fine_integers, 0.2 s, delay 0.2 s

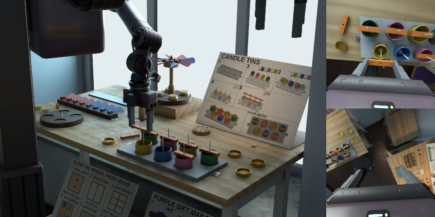R 393 -474 494, 0 0 -100, 0 -100 0, 110. L 307 51 111, 0 0 -100, 34 -94 0, 69. Base. Camera -364 -1319 665, 46 83 -31, 88 -48 0
39265,-47352,49415,-31391,5,35,11000,30658,5092,11119,-30934,-5446,-41,6929,0,0,0

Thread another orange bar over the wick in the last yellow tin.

39259,-47326,49432,-31395,4,45,11000,31452,5436,11165,-30935,-5456,-43,6537,25,-9,0
